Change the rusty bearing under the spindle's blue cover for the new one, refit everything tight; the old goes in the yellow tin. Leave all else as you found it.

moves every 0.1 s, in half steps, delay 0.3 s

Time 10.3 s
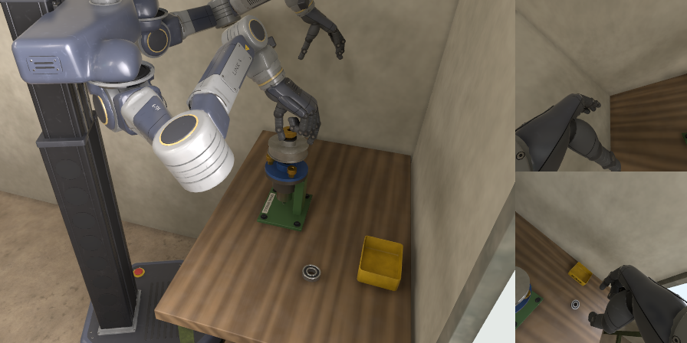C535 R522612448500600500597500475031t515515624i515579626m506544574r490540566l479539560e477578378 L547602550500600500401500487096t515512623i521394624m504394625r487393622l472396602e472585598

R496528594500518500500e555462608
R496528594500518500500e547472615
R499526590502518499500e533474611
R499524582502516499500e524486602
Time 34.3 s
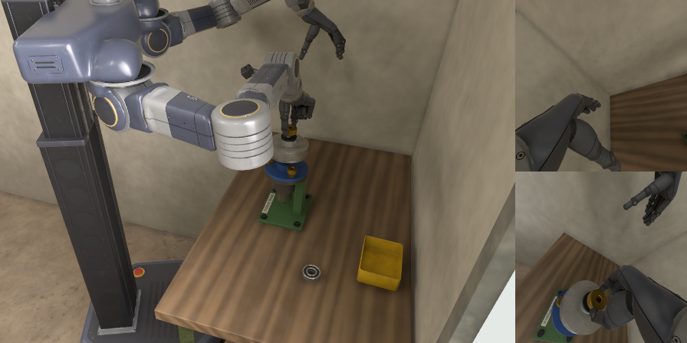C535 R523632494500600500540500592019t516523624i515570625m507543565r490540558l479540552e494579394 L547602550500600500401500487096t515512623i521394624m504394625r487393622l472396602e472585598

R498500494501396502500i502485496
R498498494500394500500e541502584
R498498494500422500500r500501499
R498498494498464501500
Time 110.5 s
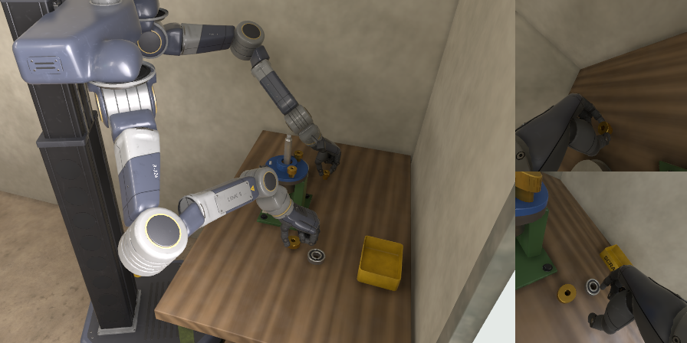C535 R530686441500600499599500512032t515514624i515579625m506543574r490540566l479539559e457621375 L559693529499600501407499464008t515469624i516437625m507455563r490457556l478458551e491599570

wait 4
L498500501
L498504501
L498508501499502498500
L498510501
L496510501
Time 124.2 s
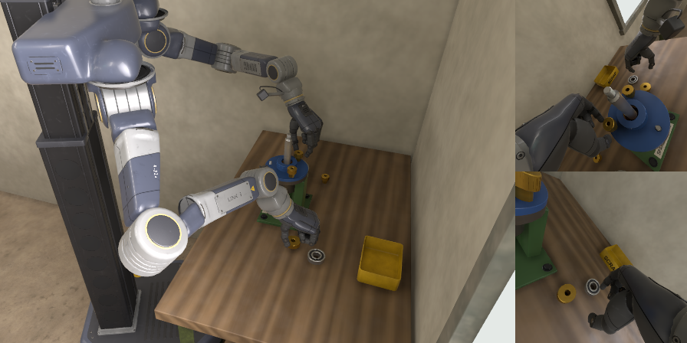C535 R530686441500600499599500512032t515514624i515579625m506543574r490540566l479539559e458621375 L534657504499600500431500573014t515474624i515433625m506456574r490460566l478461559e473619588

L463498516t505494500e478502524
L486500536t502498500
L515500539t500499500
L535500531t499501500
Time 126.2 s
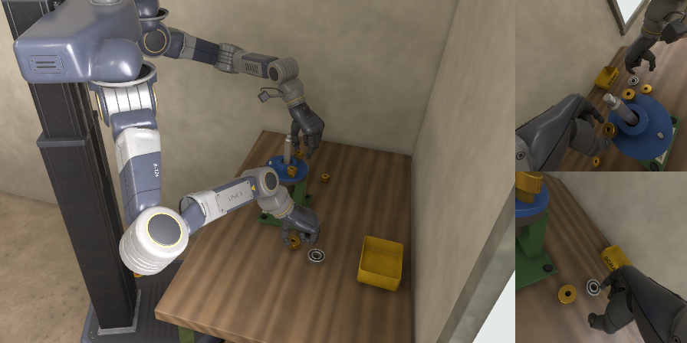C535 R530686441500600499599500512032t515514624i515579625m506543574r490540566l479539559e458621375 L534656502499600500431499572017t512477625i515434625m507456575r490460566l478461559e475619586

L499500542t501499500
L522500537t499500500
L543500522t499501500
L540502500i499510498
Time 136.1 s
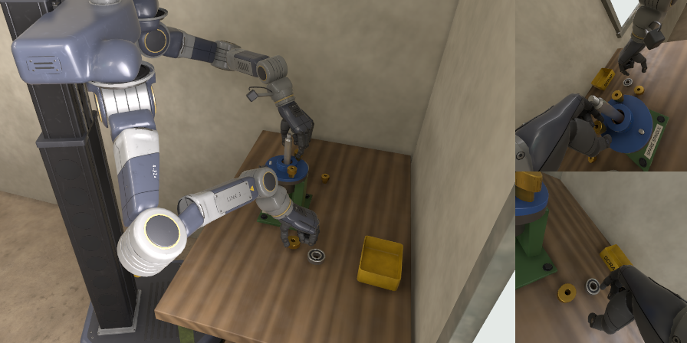C535 R530686441500600499599500512032t515514624i515579625m506543574r490540566l479539559e457621375 L527656502500600500431500573015t516473624i515430626m507456575r490460566l478461560e473618589

L516498472i500507499
L487498460i500501500e521492481
L464498473
L455498489t505496500
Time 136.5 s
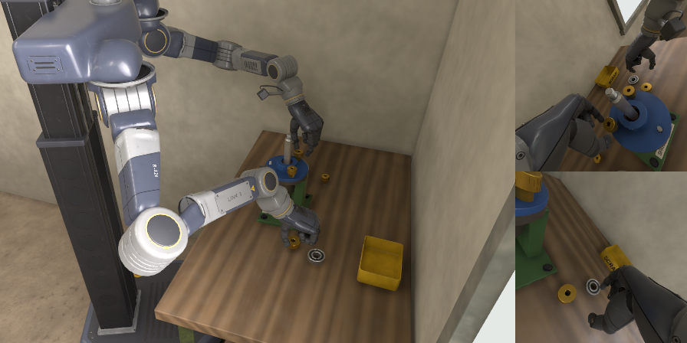C535 R530686441500600499599500512032t515514624i515579625m506543574r490540566l479539559e458621375 L535656504499600500431500572014t515474624i515433625m507456575r490460566l478461560e474617588

L482498510t505494500i500499500
L513500521500506500500t502498500
L516500516500534500500t500499500
L506500506500562500500t499501500
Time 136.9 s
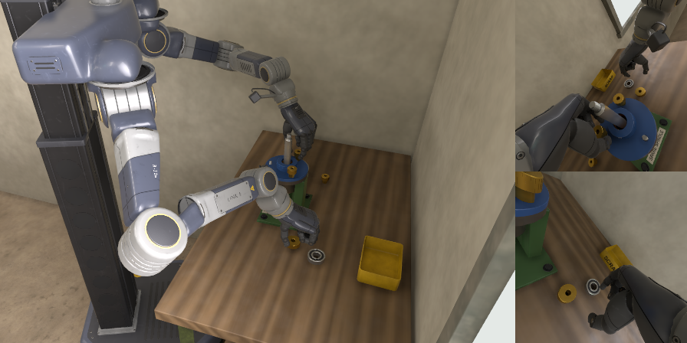C535 R530686441500600499599500512032t515514624i515579625m506543574r490540566l479539559e458621375 L529656500500600500431500573015t514475624i515433625m507456575r490460566l478461560e475617587

L501498502500576500500
L496498501500580500500
L496498501500580500500
L498498501500574500500
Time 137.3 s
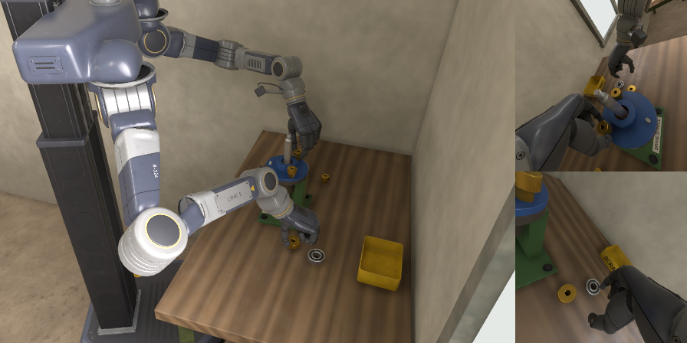C535 R530686441500600499599500512032t515514624i515579625m506543574r490540566l479539559e458621375 L531656502499600500458499591014t515473624i515433625m507456575r490460566l478461560e475616587

L498498501500546500500e526484471
L498500501499516498500
hold
L497498503500500500500
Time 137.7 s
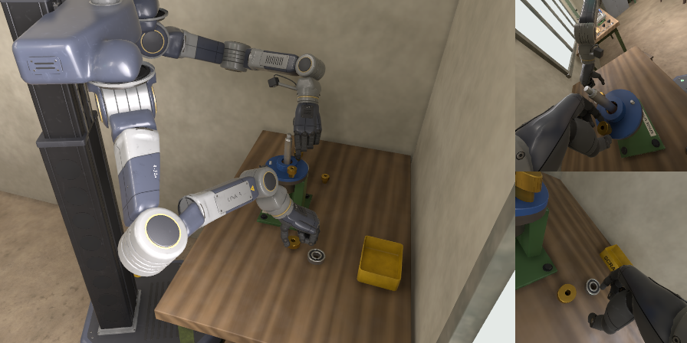C535 R530686441500600499599500512032t515514624i515579625m506543574r490540566l479539559e458621375 L531656502499600500512500599014t515474624i515432625m507456575r490460566l478461560e482615580

hold
hold
hold
hold
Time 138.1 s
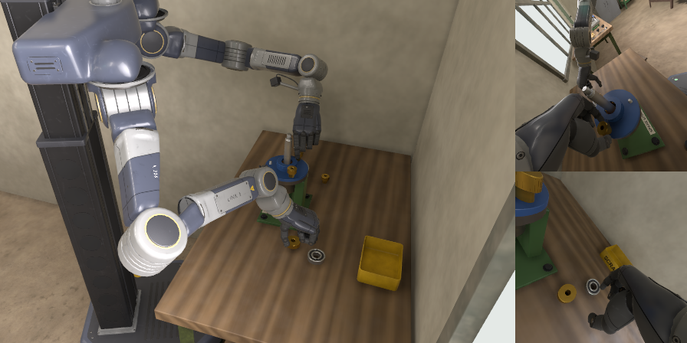C535 R530686441500600499599500512032t515514624i515579625m506543574r490540566l479539559e458621375 L531656502500600500515500599014t515474624i515433625m506456575r490460566l478461560e483614579

L498500501
L497500499
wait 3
Lt500495500i500505500
L497498503500498500500
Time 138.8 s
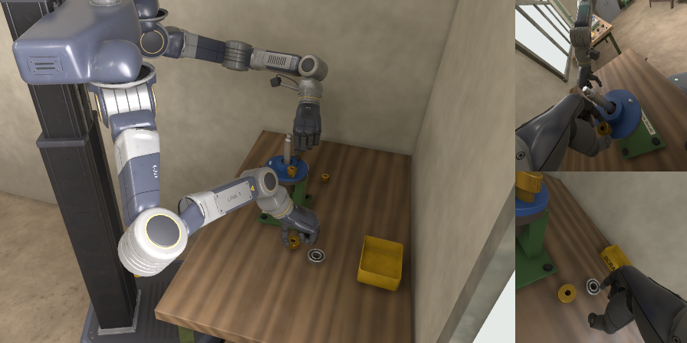C535 R530686441500600499599500512032t515514624i515579625m506543574r490540566l479539559e458621375 L531656502500600500515500599014t515474624i515433625m506456575r490460566l478461560e483614578

L499498503500496500500t500495500i500505500
Lt500498499i500503499
L498500501500496500500t501493498i501508498m500500498r500500499l501499498
L498500501500488500500t501487496i502513496m500500497r500500497
L498498501499456498500t501485496i502514496m500500497l501499497
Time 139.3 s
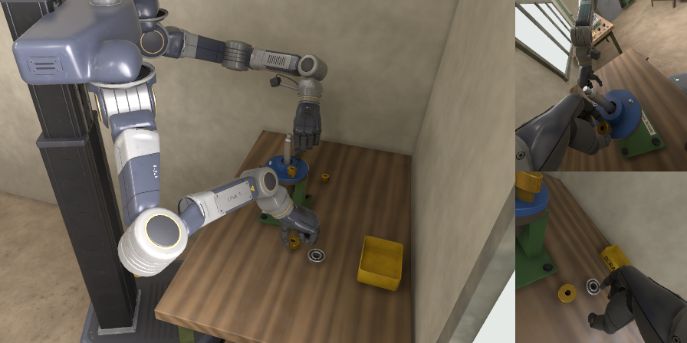C535 R530686441500600499599500512032t515514624i515579625m506543574r490540566l479539559e458621375 L531656502499600500514500599011t515471625i515435626m507456575r490460566l478461560e483614579

L497498503501420497500t502485496i502514496m500500497r500500497e464508545
L496498501500406500500m500500497r500500497l501500498e463516537
L496498501498406501500m500500497l500500498e466554505
L498498501499404498500i502515495m500500497r500500497l500500498e469578476
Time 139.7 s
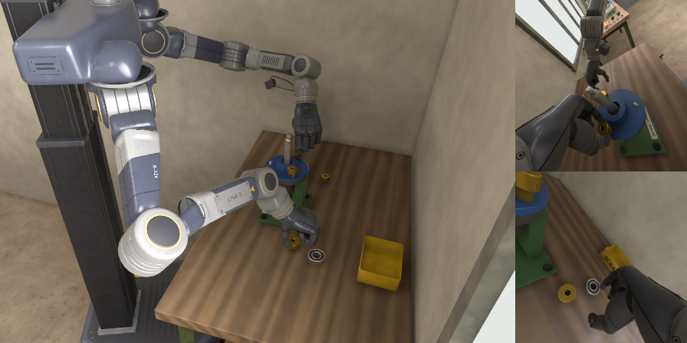C535 R530686441500600499599500512032t515514624i515579625m506543574r490540566l479539559e458621375 L531656502500600501489499599009t515471624i515436625m507456572r490460563l479460557e480615582

L498498501500404500500
L498498501500404500500m500500497r500499497l500499498
L498498501502398499500
L498498501500394500500m500500497r500499498l500499498
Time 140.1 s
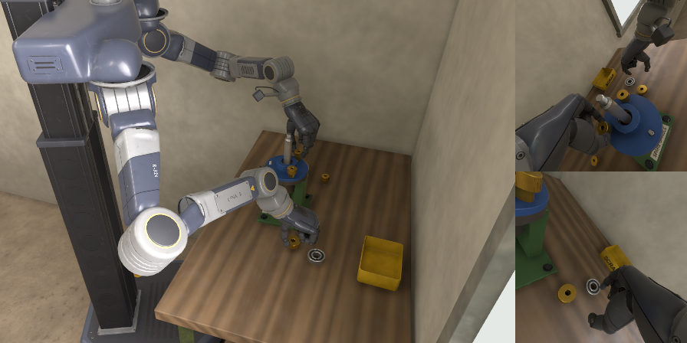C535 R530686441500600499599500512032t515514624i515579625m506543574r490540566l479539559e457621375 L531656502499600500426499567009t515470624i515436626m507456568r490460560l479460555e472625584

L496496501499428498500
Lm500499498r500499498l500499498
L497498503
hold
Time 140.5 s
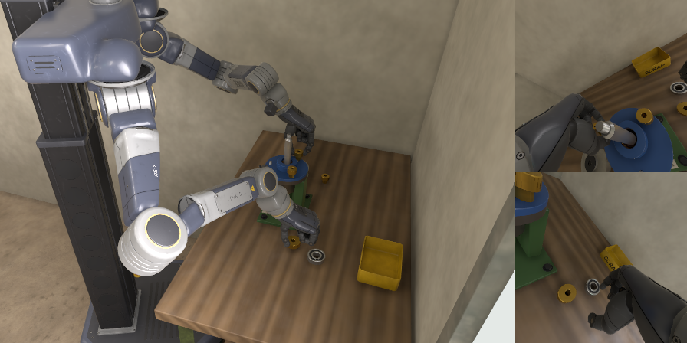C535 R530686441500600499599500512032t515514624i515579625m506543574r490540566l479539559e458621375 L531656502500600499400500500009t515470624i515436625m507456565r490459558l478459553e476630573

Lt502489497i502512497m500500499r500499500
L498498501501502502500t500496499i501504499
L496498501500512500500t500501500i500499500m500500501r500500501
L496498501500550500500t500502500i500498500m500500501r500501500e485492540
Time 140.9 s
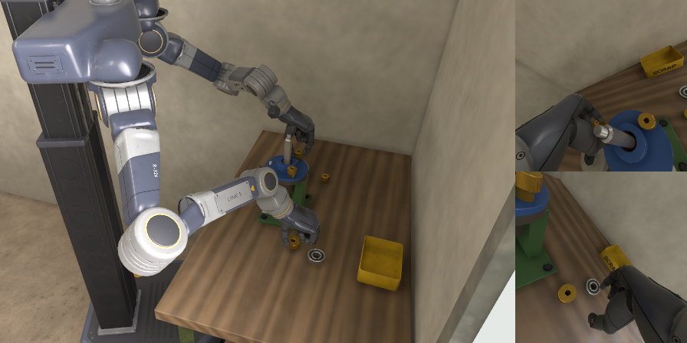C535 R530686441500600499599500512032t515514624i515579625m506543574r490540566l479539559e457621375 L531656502500600499400500495010t515470624i515436625m507455564r490458556l478458551e477631570

L497500503501590502500t500503500i500497500
L497498503500602500500t500504500i500497500
L499498503500600500500
L499498503500596500500t500502500r500500501l500500501
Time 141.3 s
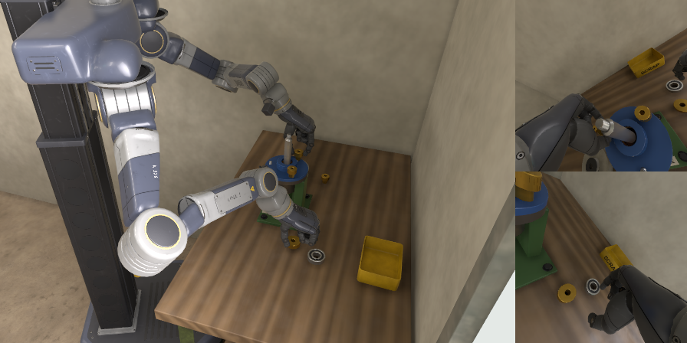C535 R530686441500600499599500512032t515514624i515579625m506543574r490540566l479539559e457621375 L531656502499600500402499522013t515472624i515433626m507455564r490458557l478458551e476630574

L498500501498594501500m500501505r500501504l500502504
L498500501498596501500m500501507l500501503
L498498501498600501500m499501507r500501507l501502505
L498498501498598501500m499500502l501500503e547466458
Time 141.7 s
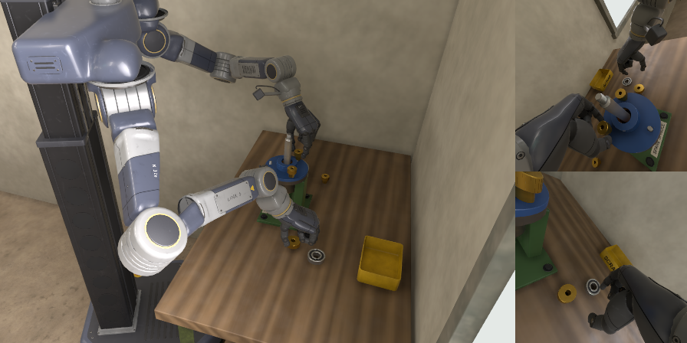C535 R530686441500600499599500512032t515514624i515579625m506543574r490540566l479539559e458621375 L531656502499600501444498583017t515475624i515431626m507455564r490459557l478458551e473626583

L497498499497564499500m500500502l500500503
Lm500500502r500500502l500500502
Lr500500502
L497498503m500500502
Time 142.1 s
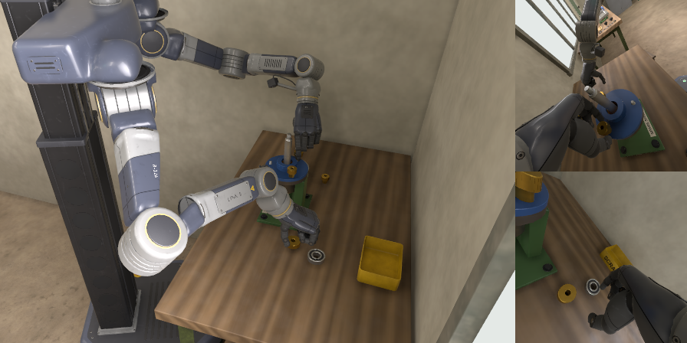C535 R530686441500600499599500512032t515514624i515579625m506543574r490540566l479539559e458621375 L531656502499600500511500599017t515475624i515431626m506456571r490460564l478460557e480620577

Lm500500502l501500501
hold
Lt500495500i500506500l501501501
hold
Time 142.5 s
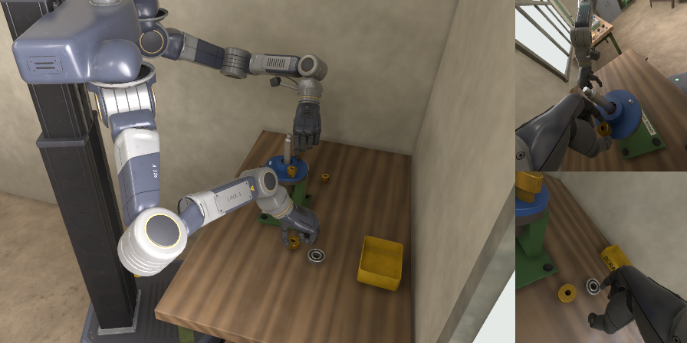C535 R530686441500600499599500512032t515514624i515579625m506543574r490540566l479539559e457621375 L531656502500600500515500599017t515475624i515431626m506457574r490460566l479460559e482619576

L496500501500498500500t500495500i500507500
Lt500501500i500505500
L498500501500496500500t501495499i501507498m500500499r500500499
Lt501490497i502511496m500500497r500500497l500500498
L499500503502476499500t501484496i502514495
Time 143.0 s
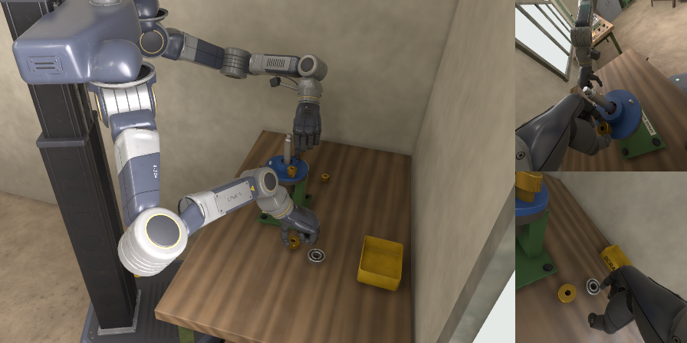C535 R530686441500600499599500512032t515514624i515579625m506543574r490540566l479539559e457621375 L531656502500600500514500599011t515472625i515435626m506457574r490460566l479461559e481619576

L497498503502434499500m500500497r500500497l501500497
L497498503499406498500t502485496i502514496m500500497r500500497
L497498503497400499500m500500497r500500497l501499497e455554510
L498498501498400501500m500500497r500500497e465564482
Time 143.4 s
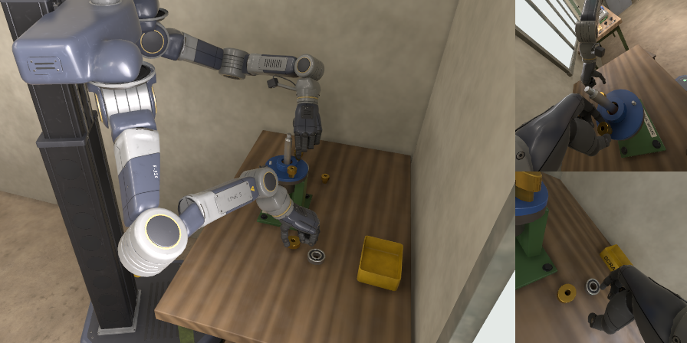C535 R530686441500600499599500512032t515514624i515579625m506543574r490540566l479539559e457621375 L531656502499600501498499600009t515471624i515437625m506457572r490460564l479461558e480620577

L498498501500398500500
L498498501500398500500t502487496i502516495m500500497r500500497l500500498
L498498501500396500500
L496498501500408500500
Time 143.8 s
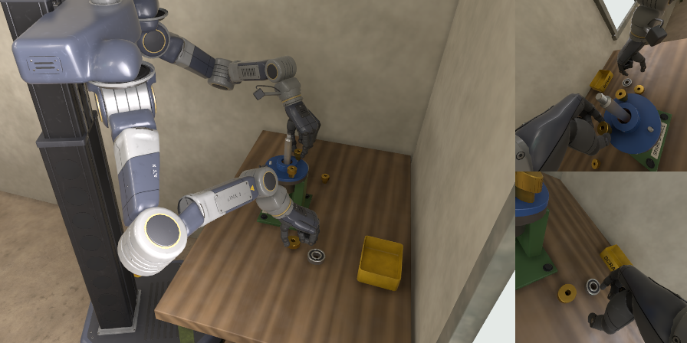C535 R530686441500600499599500512032t515514624i515579625m506543574r490540566l479539559e457621375 L531656502499600500430499571009t515470624i515436626m507456568r491460560l480460554e471631580

L496498501501448497500m500500497r499499498l500499499
L498498501502484499500
L496500501
Li502515495m500499499r500498499l500499499
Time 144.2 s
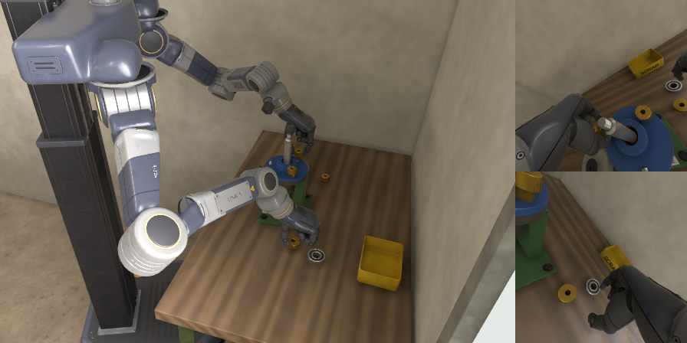C535 R530686441500600499599500512032t515514624i515579625m506543574r490540566l479539559e458621375 L531656502500600499400500509009t515470624i515437626m507456566r491460558l479460553e473636571

hold
L498496501
L496494501
L496494501r499499499
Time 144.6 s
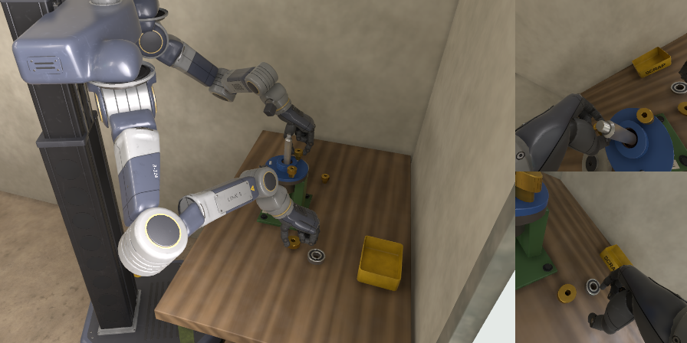C535 R530686441500600499599500512032t515514624i515579625m506543574r490540566l479539559e458621375 L531656502500600500400500506009t515471624i515437626m507456563r490459557l478459552e474636569

L499492503
L499492503
L498494501
L498494501
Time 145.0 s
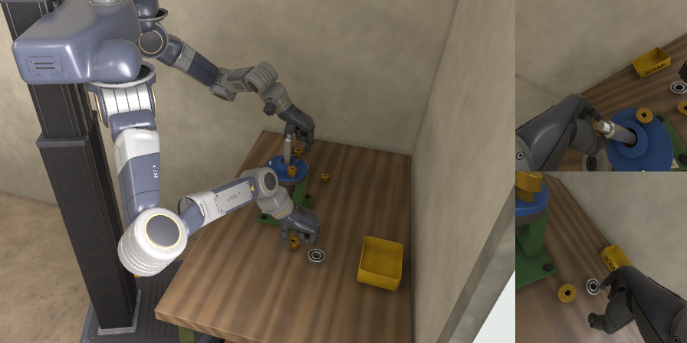C535 R530686441500600499599500512032t515514624i515579625m506543574r490540566l479539559e458621375 L531655502500600500400500507010t515471624i515437625m507455563r490458556l478459551e474635569

L498494501
L498494501
hold
hold
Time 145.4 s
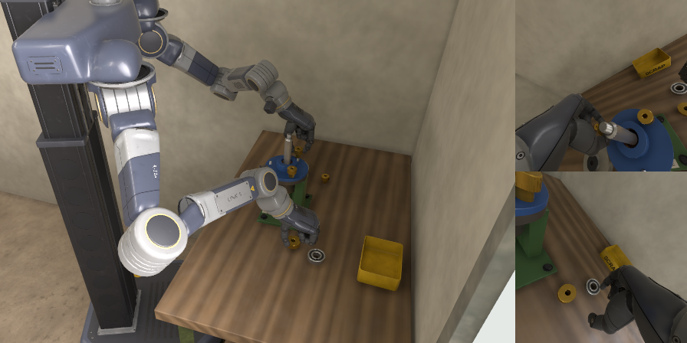C535 R530686441500600499599500512032t515514624i515579625m506543574r490540566l479539559e458621375 L531654502500600500400500507010t515471624i515437625m507455563r489457556l478458551e475635569

L499482503e511486503
L503468503500498500500e517478501
L527486512500494500500e512484498
L553518521500492500500e504494499
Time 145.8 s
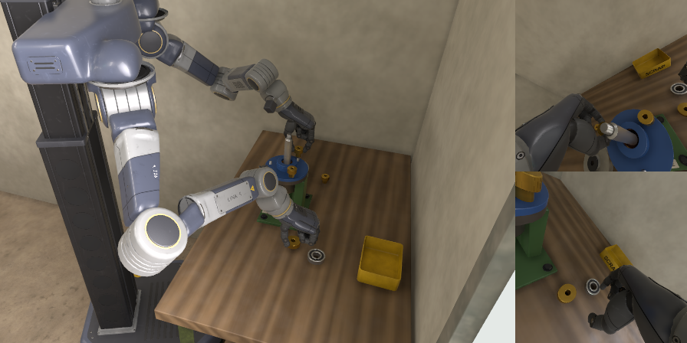C535 R530686441500600499599500512032t515514624i515579625m506543574r490540566l479539559e458621375 L531653502500600500400500507010t515471624i515437625m507455563r489457556l478458551e475635569

L565546526500490500500e497504499
L567566525500490500500e494512495
L562580524499490498500e493516492
L557586522499490498500e494516487
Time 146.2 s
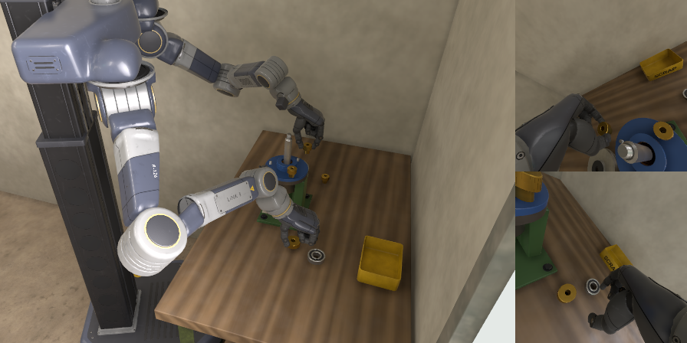C535 R530686441500600499599500512032t515514624i515579625m506543574r490540566l479539559e458621375 L540653505499600500400499502010t515471624i515437625m507455563r489457556l478458551e477631569

L553588521499490498500e495514483
L548590518499492498500e498512480
L545586517499492498500e503508476
L540578515499494498500e506504473
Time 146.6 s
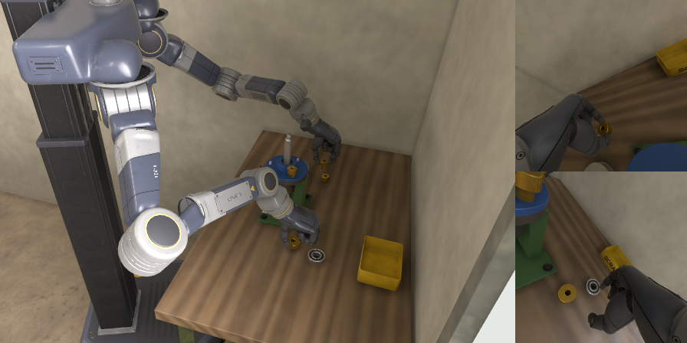C535 R530686441500600499599500512032t515514624i515579625m506543574r490540566l479539559e458621375 L554671510499600500400499494010t515471624i515437625m507455563r489457556l478458551e476634567

L529560512499496498500e507502477
L518540509499496498500
L508518506
hold
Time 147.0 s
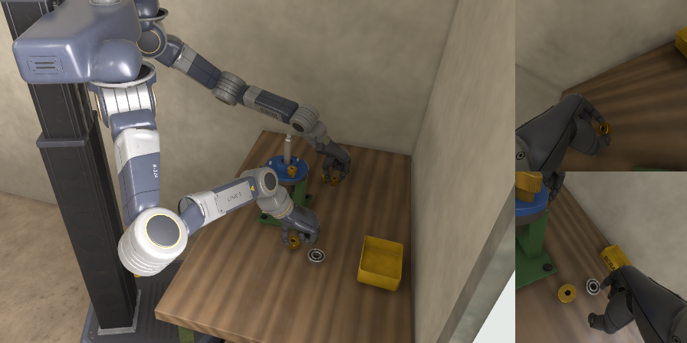C535 R530686441500600499599500512032t515514624i515579625m506543574r490540566l479539559e457621375 L564689513499600500401499489010t515471624i515437625m507455563r489457556l478458551e477635562

hold
hold
L498500501
L498504501
L496508501
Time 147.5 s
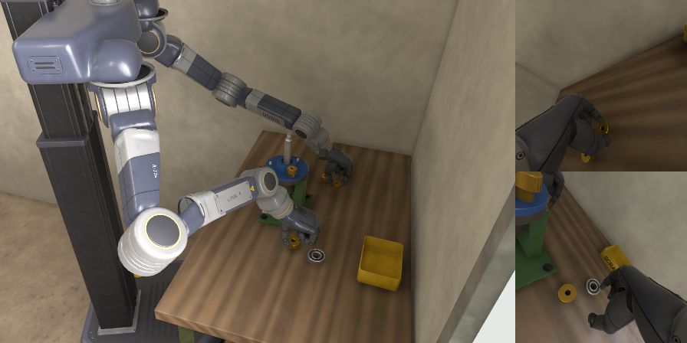C535 R530686441500600499599500512032t515514624i515579625m506543574r490540566l479539559e457621375 L566693514500600499401500487010t515471624i515437625m507455563r489457556l478458551e477636560

L496508501
L498508501
L498508501
L499508503
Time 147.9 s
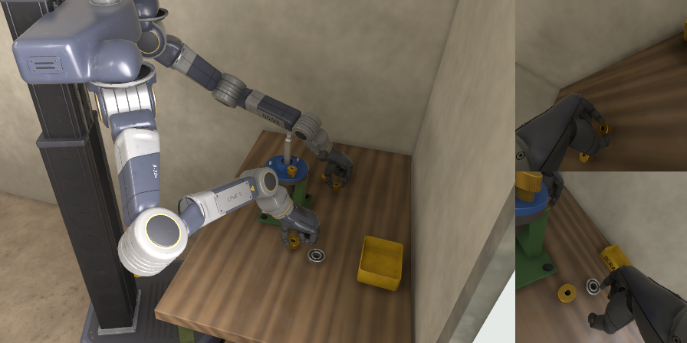C535 R530686441500600499599500512032t515514624i515579625m506543574r490540566l479539559e457621375 L566695514500600499401500487010t515471624i515437625m507455563r489457556l478458551e477636560

L499508503
L498508501
L496506501502500499500
L498498501500500500500
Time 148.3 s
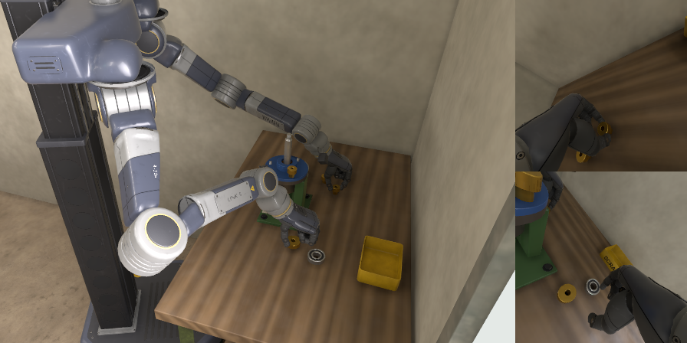C535 R530686441500600499599500512032t515514624i515579625m506543574r490540566l479539559e457621375 L566697514500600499401500487010t515471624i515437625m507455563r489457556l478458551e477637559

hold
L497500503
hold
hold
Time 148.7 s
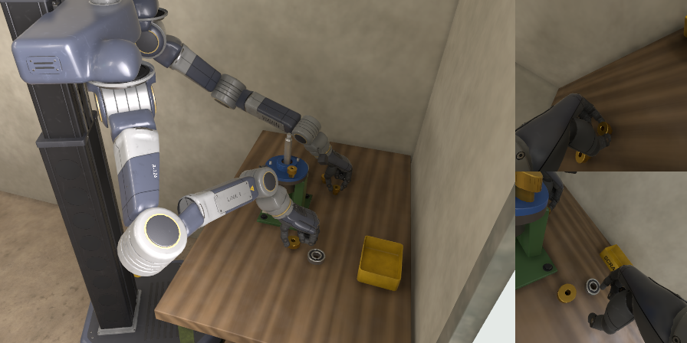C535 R530686441500600499599500512032t515514624i515579625m506543574r490540566l479539559e457621375 L566697514500600499401500488010t515471624i515437625m507455563r489457556l478458551e477637559

hold
R497486511t500503500i501497500 Lt501489497i502511497
R495470525500502500500t500505500i501495500 Lt500496499i500504499
R494456540500504500500i500495500 Lt500501500i500499500
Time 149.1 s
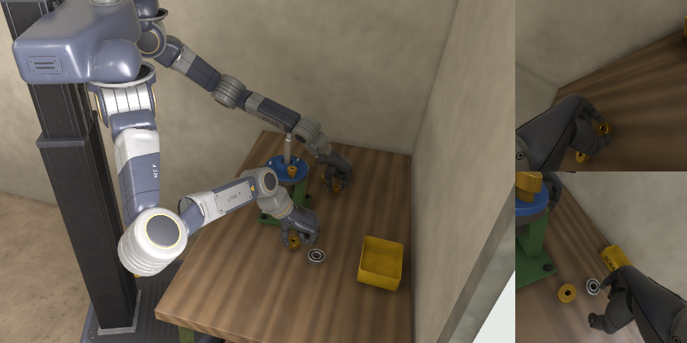C535 R530686441500600499599500512032t515514624i515579625m506543574r490540566l479539559e457621375 L566697514500600499401500488010t515471624i515437625m507455563r489457556l478458551e477637559

R493444552500504500500t500504500i500495500 L498496501t500502500i500498500
R491436559500506500500t500501500i500498500e557496526 L498482501t500503500i500497500
R492432561500506500500t500506499i500494499m500500499r500500499l500500499e565490532 L499466503t500504500i500496500
R490430562500504500500t499500500i500499500m500501500r499500500l500499500e570488541 L507456510t500506500i500493500m500502503r500502503l501502502
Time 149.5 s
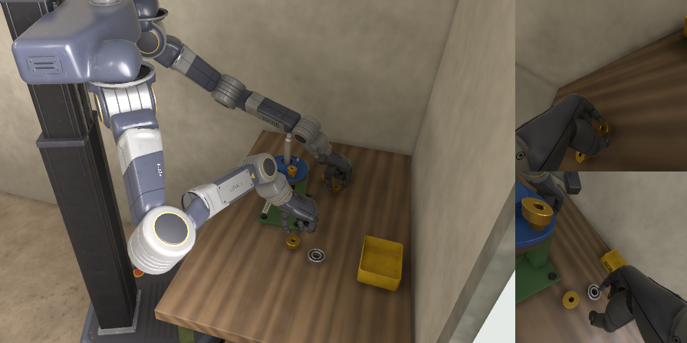C535 R529679447500600500599500510026t515519624i515575625m506543574r490540566l479539559e461621376 L566697514500600499401500488012t515472624i515436626m507455563r489457556l478458551e477637559

R491432564500506500500t500505499i500494499m500500499r500500499l500500499e572490549 L518454517t500504500m500501506r500502506l501502506
R490436568500506500500t500499501i500501501m500500501r500500501l500500501e576488560 L535462531m499499507r500501504
R491442572500506500500e576484568 L550474545m500500506r500499505l500501503
R491454570500506500500 L555484548m500500506r500500504l500500502
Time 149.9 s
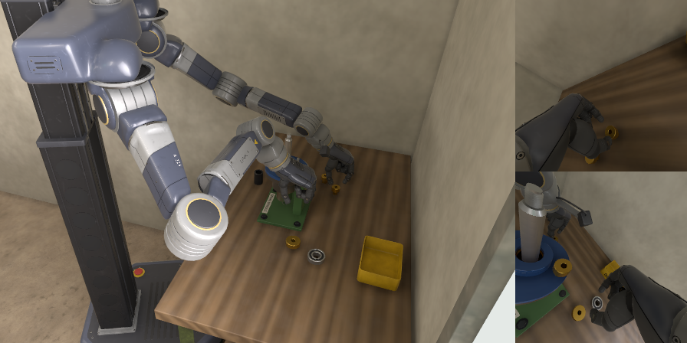C535 R528664461500600500600500506021t515522624i515571625m506544574r490540565l479539559e474619383 L567690515500600499401500488019t515477624i515430626m507457564r490459557l479460552e478635560

R491466564500506500500 L552490546m500501504r500501505l500500502
R492478549500504500500 L541494537
R494488533 L527496525502500499500l500500502
R495494516499502498500 L512496511l501500501
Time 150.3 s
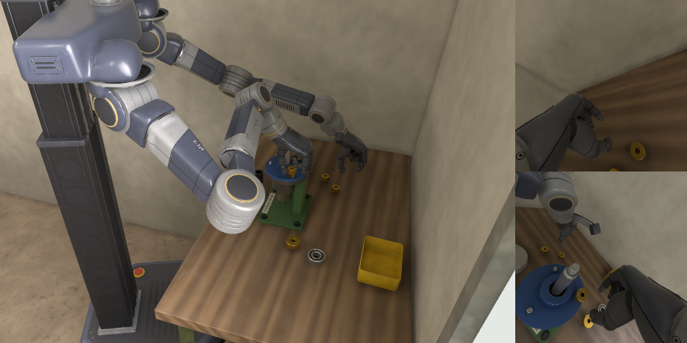C535 R526652476500600500600500501021t515521625i516572626m506543574r490540566l479539560e490617397 L579685524500600499401500488021t515478624i515427626m507457573r490459564l478461557e482629560

R497498505
R498500501500500500500
L496500501
hold
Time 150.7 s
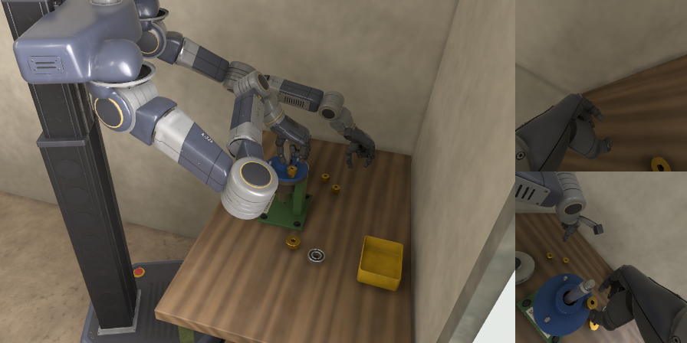C535 R526650482500600500600500499022t515521625i516572626m506543574r490540566l479539560e496616406 L584684529500600500401500488021t515479624i515427626m506457574r490460566l479461559e486625557

hold
hold
hold
hold
R498514501
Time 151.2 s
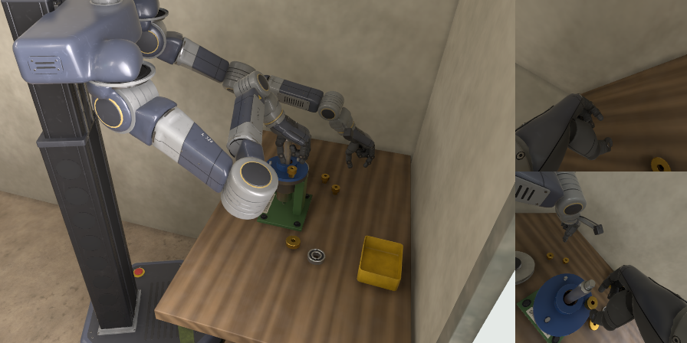C535 R526650482500600500600500499022t515521625i516572626m506543574r490540566l479539560e496616406 L584684529500600500401500488021t515479624i515427626m506457574r490460566l479461559e486625557

R498528501e494508494
R498532501
R497526499
R498514501
R498504501
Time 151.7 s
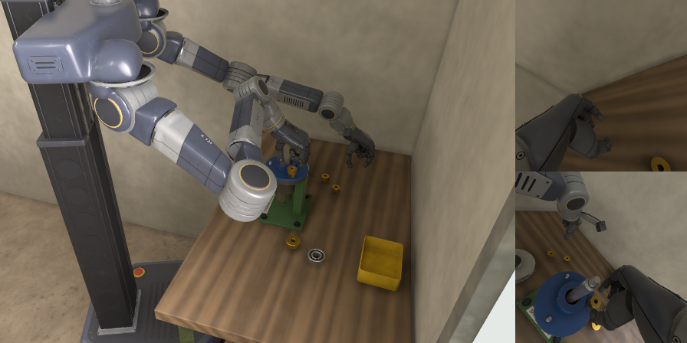C535 R526654482500600499600500499022t515521625i516572626m506543574r490540566l479539560e496617405 L584684529500600500401500488021t515479624i515427626m506457574r490460566l479461559e486625557

hold
hold
Rt500505500i500494500
Rt500506500i500493500
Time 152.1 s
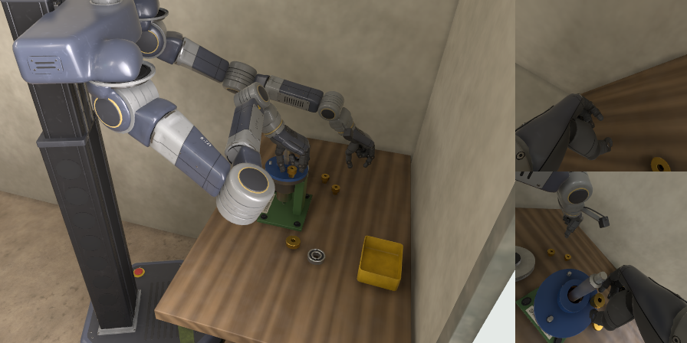C535 R526657482500600500600500499022t515521625i516572626m506543574r490540566l479539560e495619405 L584684529500600500401500488021t515479624i515427626m506457574r490460566l479461559e486625557

Rt500506500i500493500
Rt500505500i500493500
Rt500505500i500493500
Rt500501499i500496499
Rt501513496i502485495m500500499r500500498l500500499
